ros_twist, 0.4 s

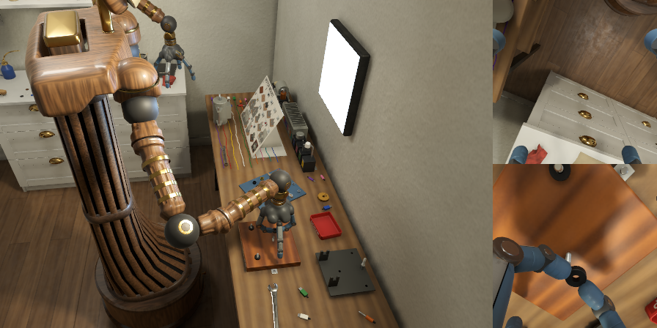R 519 -494 900, 0 0 -100, 97 -24 1, 19, tips 0 -19 162, 121 0 175, 0 19 162, -121 0 174. L 329 528 1128, 0 0 -100, -49 -87 0, 195, tips 0 110 179, 110 0 179, 0 -110 179, -110 0 179. Base. Camera 18 -1461 2166, 27 72 -64, 94 -33 2

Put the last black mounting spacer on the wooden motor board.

right_twist: {linear: {x: -0.022, y: -0.026, z: 0.002}, angular: {x: 0.00, y: -0.01, z: 0.02}}
right_gripper: {position: 0.004}
right_thumb: {thumb_x: 0.000, thumb_y: 0.000, thumb_z: 0.000}
right_index: {index_x: 0.000, index_y: 0.000, index_z: 0.000}
right_middle: {middle_x: 0.000, middle_y: 0.000, middle_z: 0.000}
right_ring: {ring_x: 0.000, ring_y: 0.000, ring_z: 0.000}
left_twist: {linear: {x: 0.001, y: -0.001, z: 0.000}, angular: {x: 0.00, y: 0.00, z: 0.00}}
left_gripper: {position: 0.195}
left_thumb: {thumb_x: 0.000, thumb_y: 0.000, thumb_z: 0.000}
left_index: {index_x: 0.000, index_y: 0.000, index_z: 0.000}
left_middle: {middle_x: 0.000, middle_y: 0.000, middle_z: 0.000}
left_ring: {ring_x: 0.000, ring_y: 0.000, ring_z: 0.000}
cmd_vel: {linear: {x: 0.000, y: 0.000}, angular: {z: 0.000}}
